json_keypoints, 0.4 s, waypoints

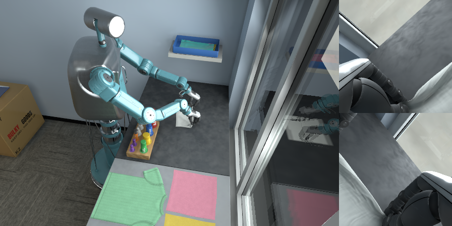R 593 -95 18, 0 0 -100, 100 0 0, 0, tips 16 36 125, 22 50 125, 6 50 125. L 629 85 18, 0 0 -100, -99 17 0, 0, tips 15 -34 124, 21 -47 125, 6 -45 124. Base. Camera 270 -1239 1193, 10 73 -68, 99 -11 2
{"right": {"points": [592.4, -95.2, 137.7, 582.6, -95.3, 17.7, 602.6, -95.3, 17.7], "thumb": [15.7, 35.9, 125.5], "index": [21.5, 49.5, 125.4], "middle": [5.6, 49.7, 125.4]}, "left": {"points": [628.7, 85.3, 137.9, 618.9, 86.8, 17.9, 638.6, 83.4, 17.9], "thumb": [15.5, -33.8, 123.8], "index": [20.7, -47.0, 124.5], "middle": [6.4, -44.9, 124.2]}, "base": [0.0, 0.0, 0.000]}

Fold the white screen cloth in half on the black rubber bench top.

{"right": {"points": [590.3, -94.7, 139.8, 582.5, -94.5, 19.5, 604.7, -94.4, 20.1], "thumb": [15.4, 30.9, 123.5], "index": [21.1, 62.6, 125.4], "middle": [4.3, 63.6, 125.3]}, "left": {"points": [624.4, 86.3, 139.0, 615.2, 87.6, 18.8, 638.5, 83.6, 19.3], "thumb": [15.5, -29.8, 123.9], "index": [20.9, -61.1, 126.6], "middle": [4.4, -63.0, 125.3]}, "base": [0.1, 0.2, 0.000]}
